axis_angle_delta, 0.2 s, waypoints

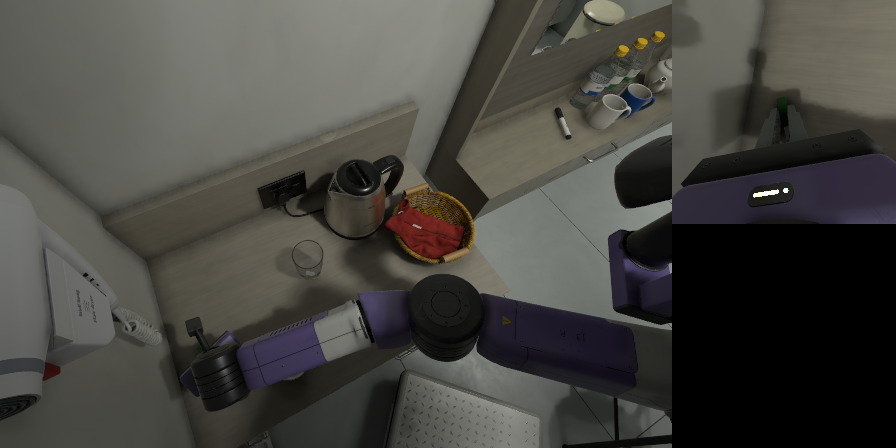R 182 779 20, 9 45 -89, 91 -39 -11, 15. Camera 170 497 806, 46 13 -88, 31 -95 2

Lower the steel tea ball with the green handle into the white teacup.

position: 0.0 -0.1 1.1; rotation: 0.47 -0.48 0.74 0.7; gripper: 0.0
